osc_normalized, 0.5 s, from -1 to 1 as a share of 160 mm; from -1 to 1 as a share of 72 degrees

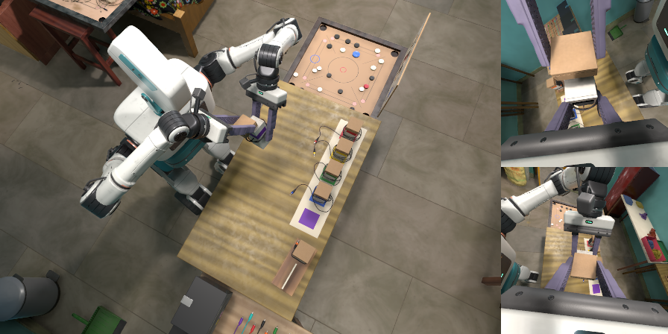R 365 76 494, 23 65 -73, 96 -1 29, 56. L 395 123 390, 26 -50 -83, -96 0 -30, 51. Base. Camera 719 -214 1416, -26 20 -95, 77 64 -7

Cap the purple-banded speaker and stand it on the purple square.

[0.009, 0.161, -0.039, -0.001, -0.002, 0.011, 0.16, 0.000, 0.000, 0.000, 0.000, 0.000, 0.000, 0.35, 0.000, 0.000, 0.000]
